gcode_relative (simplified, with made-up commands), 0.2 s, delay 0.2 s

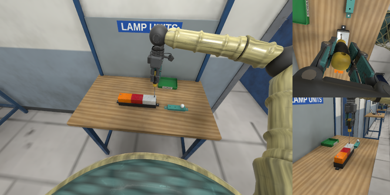R 673 7 253, 1 0 -100, -98 19 -1, 32. Camera 129 8 657, 68 7 -73, 10 -99 0

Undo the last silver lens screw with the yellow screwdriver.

G91 G1 X-0.5 Y-0.3 Z0.0 A0.0 B-0.2 C22.1 S23.3
